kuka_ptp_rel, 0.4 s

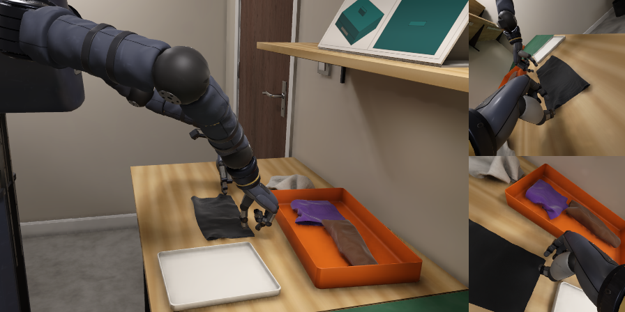R joints 79 37 -122 90 51 -33 83, 533 -156 30, -23 19 -96, 97 5 -22, 10, tips 15 29 124, 15 65 125, 7 43 74, -10 40 66, -21 39 60. L joints 42 31 -60 66 107 -63 -88, 511 101 29, -2 -26 -97, 9 96 -26, 10, tips 15 -29 125, 15 -65 125, 7 -44 74, -10 -40 66, -21 -39 60. Torso joints 793. Base. Camera 265 -1173 520, 20 94 -28, 98 -20 2

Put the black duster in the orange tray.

R: PTP_REL {A1 2.24, A2 1.64, A3 -1.29, A4 2.99, A5 -3.96, A6 0.94, A7 -0.50}
L: PTP_REL {A1 -0.18, A2 3.69, A3 1.04, A4 4.44, A5 -0.23, A6 1.13, A7 3.79}
L: GRIP(9.7)
